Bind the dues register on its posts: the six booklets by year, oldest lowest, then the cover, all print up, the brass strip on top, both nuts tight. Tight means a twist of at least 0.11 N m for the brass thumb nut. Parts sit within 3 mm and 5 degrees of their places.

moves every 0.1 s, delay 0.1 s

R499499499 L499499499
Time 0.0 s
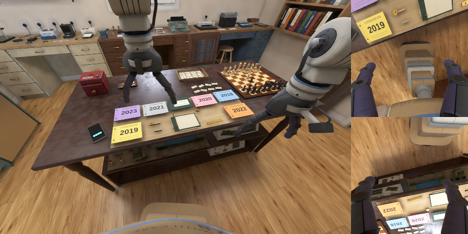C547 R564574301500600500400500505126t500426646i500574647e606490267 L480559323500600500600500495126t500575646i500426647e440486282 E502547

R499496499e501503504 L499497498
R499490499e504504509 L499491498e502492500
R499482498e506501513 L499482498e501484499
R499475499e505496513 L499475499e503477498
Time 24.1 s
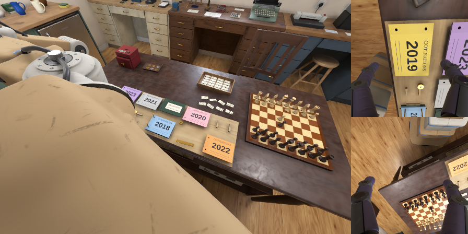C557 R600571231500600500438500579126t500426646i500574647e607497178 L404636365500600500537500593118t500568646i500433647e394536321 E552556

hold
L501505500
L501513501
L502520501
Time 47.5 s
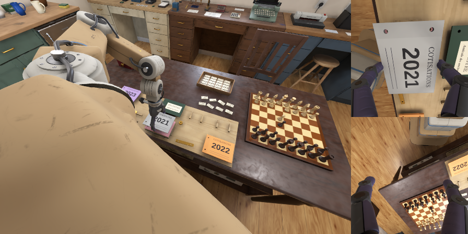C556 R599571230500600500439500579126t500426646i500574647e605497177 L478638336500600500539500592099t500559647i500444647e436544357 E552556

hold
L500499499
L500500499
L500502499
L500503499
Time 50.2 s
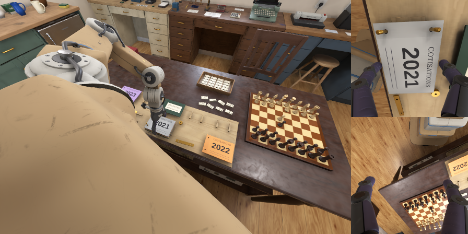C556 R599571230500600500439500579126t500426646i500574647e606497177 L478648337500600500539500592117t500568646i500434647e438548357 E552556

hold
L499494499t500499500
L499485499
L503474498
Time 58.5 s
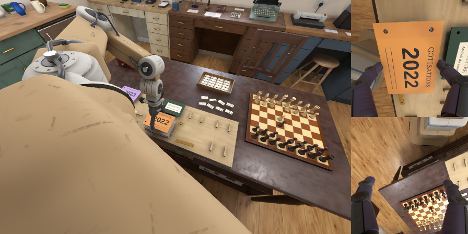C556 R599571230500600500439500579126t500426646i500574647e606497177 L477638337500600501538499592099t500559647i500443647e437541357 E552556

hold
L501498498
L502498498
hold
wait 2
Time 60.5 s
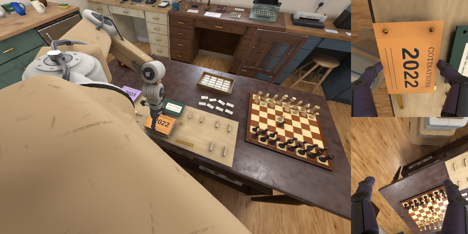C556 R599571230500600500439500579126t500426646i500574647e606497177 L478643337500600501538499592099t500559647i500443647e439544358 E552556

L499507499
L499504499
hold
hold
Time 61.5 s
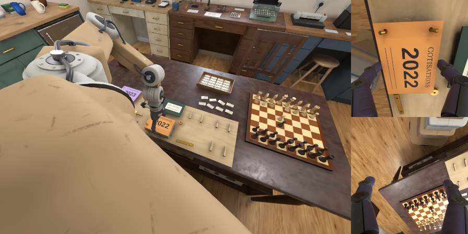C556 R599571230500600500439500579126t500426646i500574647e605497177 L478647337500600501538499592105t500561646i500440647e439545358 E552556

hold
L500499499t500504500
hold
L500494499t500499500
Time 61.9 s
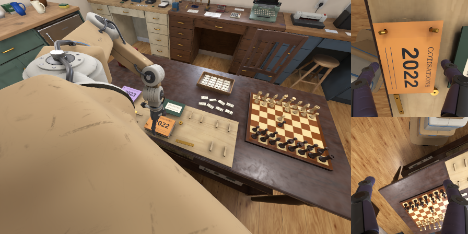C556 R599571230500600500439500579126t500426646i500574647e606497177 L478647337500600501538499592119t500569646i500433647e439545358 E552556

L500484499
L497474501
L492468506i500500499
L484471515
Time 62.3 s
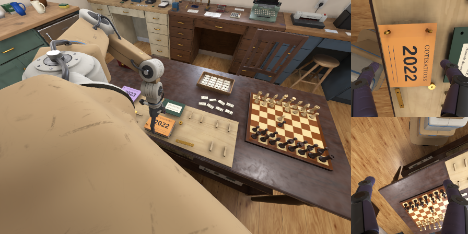C556 R599571230500600500439500579126t500426646i500574647e605497177 L476638338500600501538499592118t500568646i500433647e434542357 E552556

L474482525
L466492534
L461498538
L460500539
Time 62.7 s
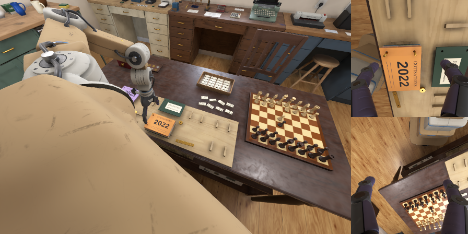C557 R599571231500600500438500579126t500426646i500574647e607497178 L466634349500600500538500593118t500568646i500433646e421540350 E552556

L459500540e475503479
L459500540
L460500540500499500500
L459500540
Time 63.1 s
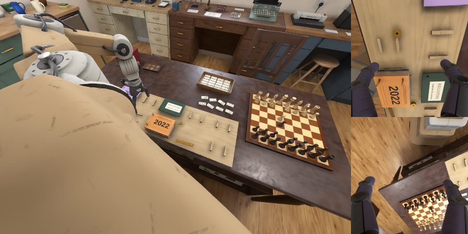C557 R600571231500600500438500579126t500426646i500574647e607497178 L448634367501600499537500593118t500568646i500433646e409540341 E552556

L461500539
L460500539
L460500540
L461500539
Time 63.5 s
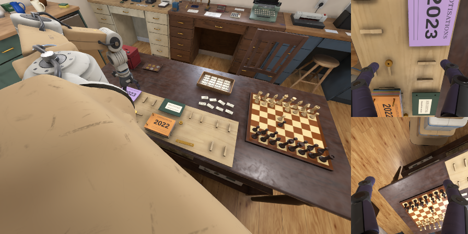C557 R600571231500600500438500579126t500426646i500574647e607497177 L431635384501600499537501593118t500568646i500433646e410539342 E552556

L463500537
L468500532
L477499523
L486499514
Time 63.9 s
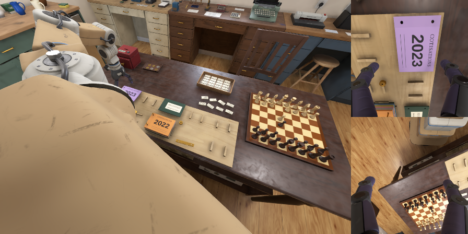C556 R599571230500600500439500579126t500426646i500574647e606497177 L418635397501600499537500593118t500568646i500433646e418540349 E552556

hold
hold
L501498499
hold
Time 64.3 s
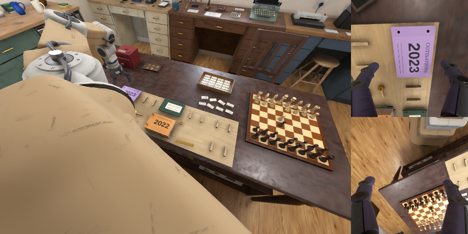C556 R599571230500600500439500579126t500426646i500574647e606497177 L417636399500600500537500593118t500568646i500433646e420541350 E552556

hold
L502505500
L503513501
L504520502500501500500
L505523502
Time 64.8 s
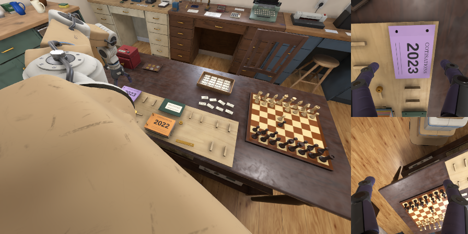C556 R599571230500600500439500579126t500426646i500574647e606497177 L418640400500600500537500593118t500568646i500433646e423543352 E552556

L503521501
L502518500
L500514499
L500512499
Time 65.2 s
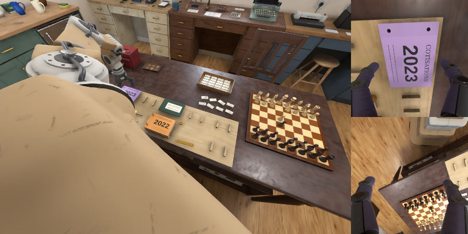C556 R599571230500600500439500579126t500426646i500574647e606497177 L419648400500600499538501592118t500568646i500433646e427547353 E552556

L500506499501501500500
L500501499
hold
Lt500495499i500507500
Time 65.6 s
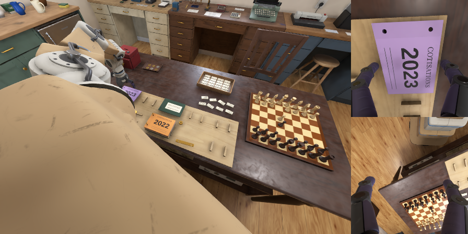C556 R599571230500600500439500579126t500426646i500574647e606497177 L419652401500600500539500592118t500568646i500433646e429549353 E552556

Lt500493500i500503501
Lt500493501i500511502
Lt500493500i500505500
Lt500500499i500503499
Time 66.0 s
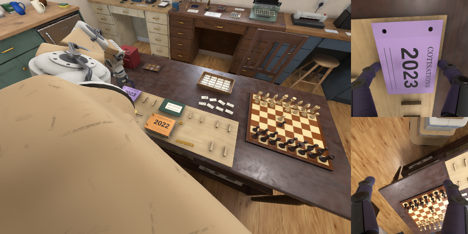C556 R599571230500600500439500579126t500426646i500574647e606497177 L419652401500600500539500592104t500560647i500440648e429549353 E552556

Lt500502500i500502500
Lt500495502i500514502
Lt500486502i500524502
Lt500484502i500525501
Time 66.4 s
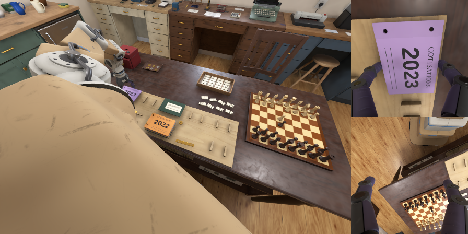C556 R599571230500600500439500579126t500426646i500574647e606497177 L419651401500600500539500592101t500560647i500443647e428549353 E552556

Lt500482501i500527499
Lt500481500
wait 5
L499497497
hold
hold
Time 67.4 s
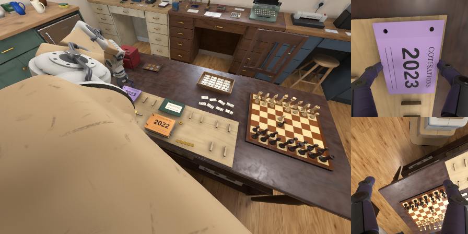C556 R599571230500600500439500579126t500426646i500574647e606497177 L419651400500600500539500592099t500559646i500443647e428549353 E552556

hold
L501490499
L500480499
L500468498
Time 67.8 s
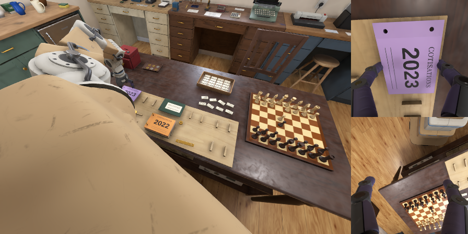C556 R599571230500600500439500579126t500426646i500574647e606497177 L419650400500600500539500592099t500559646i500443647e428548353 E552556

L501462496
L507463490
L514472482
L524484472
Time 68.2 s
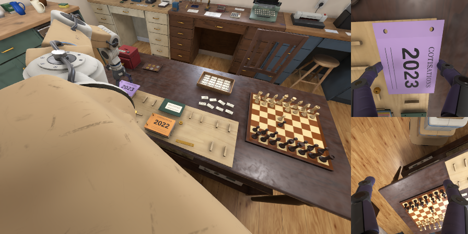C556 R599571230500600500439500579126t500426646i500574647e606497177 L420636398500600501539499592099t500559646i500443647e418540348 E552556

L532495464
L537500459
L538501458
L538501458e495502495
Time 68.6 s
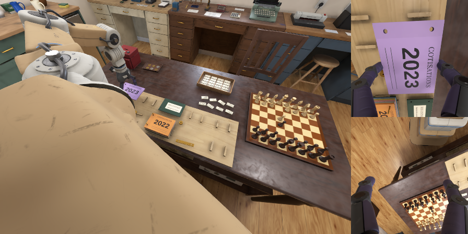C556 R599571230500600500439500579126t500426646i500574647e606497177 L433634384500600501539499592099t500559646i500443647e410538342 E552556

L538502458e500505499
L539502457
L538502457
L538502457
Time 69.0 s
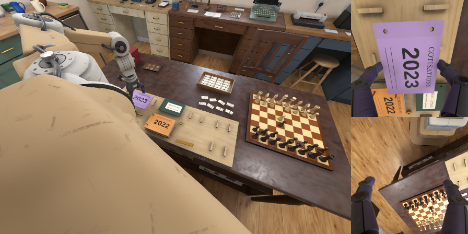C556 R599571230500600500439500579126t500426646i500574647e606497177 L449635368500600501539499592099t500559646i500443647e410539343 E552556

L538501458
L538501458
L537502458
L535502460
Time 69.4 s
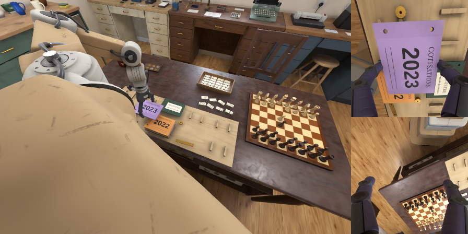C557 R600571231500600500438500579126t500426646i500574647e607497178 L465637351500600501538499592099t500559646i500443647e421540350 E552556

L533501463
L527500470
L518500479e530502511
L508499489
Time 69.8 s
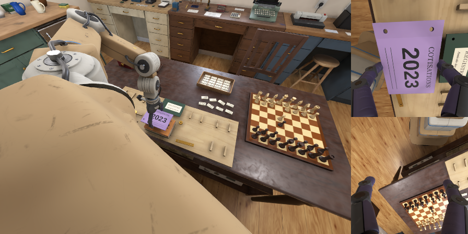C556 R599571230500600500439500579126t500426646i500574647e605497177 L476638339500600501539499592099t500559646i500443647e433542356 E552556

hold
hold
L500498499
hold
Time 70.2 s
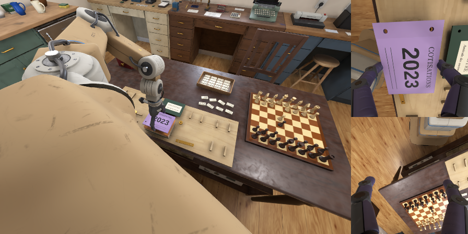C556 R598571230500600500439500579126t500426646i500574647e605497177 L478638336500600500539500592099t500559646i500443647e436542357 E552556

hold
hold
hold
L499499500
hold
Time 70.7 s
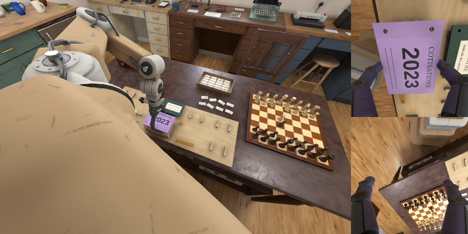C556 R599571230500600500439500579126t500426646i500574647e605497177 L478638336500600500539500592099t500559646i500443647e436542357 E552556

hold
L500499499
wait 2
L500499499
L500500499
L500502498
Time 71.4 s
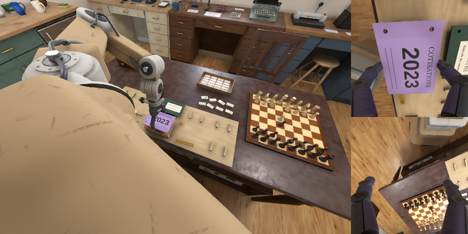C556 R599571230500600500439500579126t500426646i500574647e605497177 L478638337500600500539500592099t500559646i500443647e436542357 E552556

L500503498
L499505499
L499506499
L499506499
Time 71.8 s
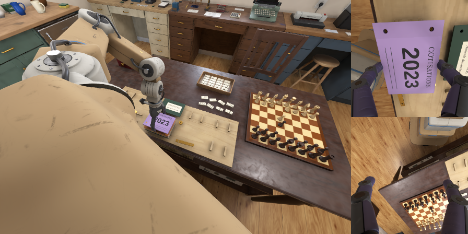C556 R599571230500600500439500579126t500426646i500574647e605497177 L478641337500600500539500592099t500559646i500443647e437543357 E552556

L500505499
L500503499
hold
hold
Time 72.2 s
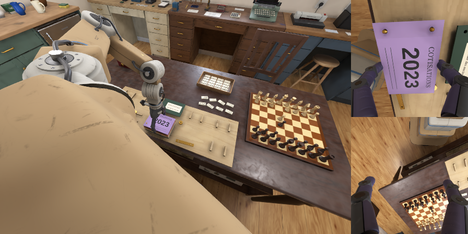C556 R599571230500600500439500579126t500426646i500574647e605497177 L478643337500600500539500592099t500559646i500443647e438544357 E552556

hold
L499503498
L499507498
L499506499
hold
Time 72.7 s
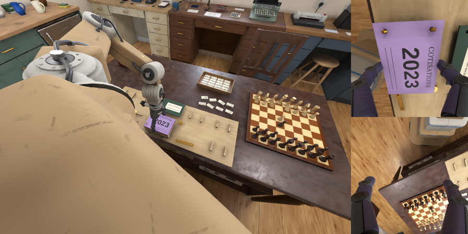C556 R599571230500600500439500579126t500426646i500574647e605497177 L478645336500600500539500592099t500559646i500443647e438545358 E552556

hold
Lt500486501i500521500
Lt500495501i500507501
Lt500501500i500499500
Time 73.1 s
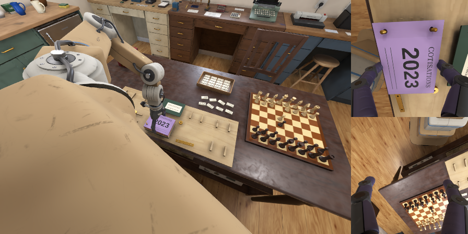C556 R599571230500600500439500579126t500426646i500574647e605497177 L478645337500600500539500592101t500560646i500442647e438545358 E552556

Lt500503500i500497500
Lt500505500i500496500
Lt500509500i500491500
Lt500506500i500493500
Lt500502500
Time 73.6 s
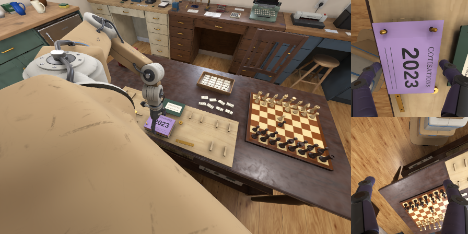C556 R599571230500600500439500579126t500426646i500574647e605497177 L478645337500600500539500592118t500568646i500433647e438545358 E552556

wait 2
L500497498
L500491499
L500483500
L503474504
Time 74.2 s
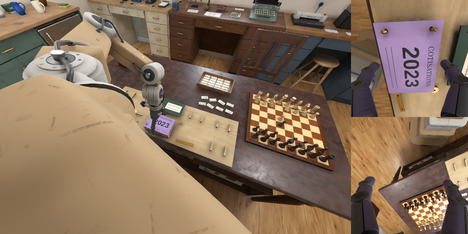C556 R599571230500600500439500579126t500426646i500574647e605497177 L478643337500600500539500592118t500568646i500433647e437544357 E552556

L506471510500499500500
L511478522
L516488533
L520497542
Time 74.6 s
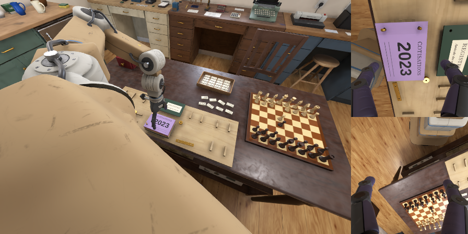C557 R599571231500600500438500579126t500426646i500574647e607497178 L480635341501600500538500593118t500568646i500433647e436541357 E552556

L521501544500499500500e521494506
L521502543e524496506
L520501539
L515501529
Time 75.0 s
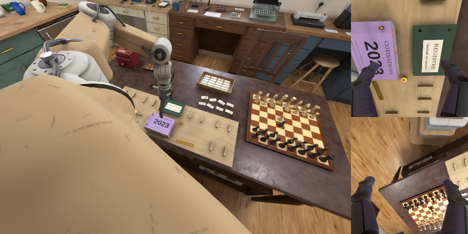C556 R599571230500600500439500579126t500426646i500574647e605497177 L490635361500600499537501593118t500568646i500433647e444539359 E552556

L509499519
L504499510
hold
hold
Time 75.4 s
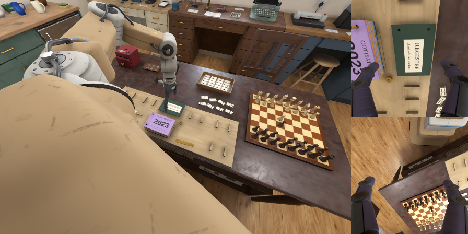C556 R598571230500600500439500579126t500426646i500574647e605497177 L493635368500600499537501593118t500568646i500433647e447539360 E552556

hold
L501505500
L502513501
L502521503500501500500
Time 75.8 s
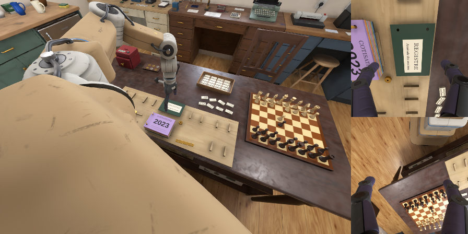C556 R598571230500600500439500579126t500426646i500574647e605497177 L493637369500600500537500593118t500568646i500433647e448540360 E552556

L502525503
L501522502501501500500
L501518500
L500515499
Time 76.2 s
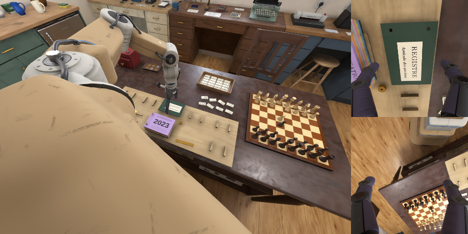C556 R598571230500600500439500579126t500426646i500574647e605497177 L494646370500600500538500592118t500568646i500433647e452544360 E552556

L500512499
L499506499
L499501499
hold
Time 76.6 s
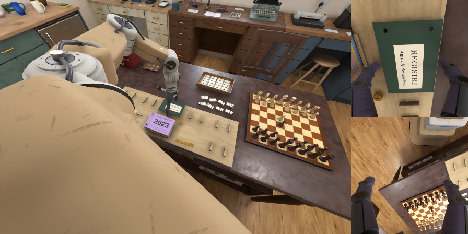C556 R598571230500600500439500579126t500426646i500574647e605497177 L494652370500600500539500592118t500568646i500433647e453547360 E552556

Lt500494500i500505500
Lt500488500i500511500
Li500511500
Lt500499501i500504501
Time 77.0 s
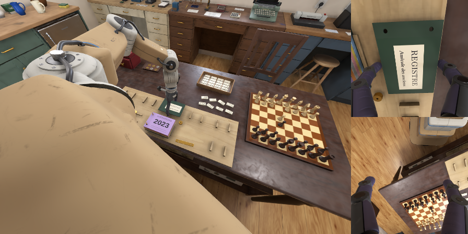C556 R598571230500600500439500579126t500426646i500574647e605497177 L494652370500600500538500592103t500559646i500440647e453547360 E552556

Lt500495502i500512503
Lt500487502i500523502
Lt500485501i500524501
Lt500482500i500525500
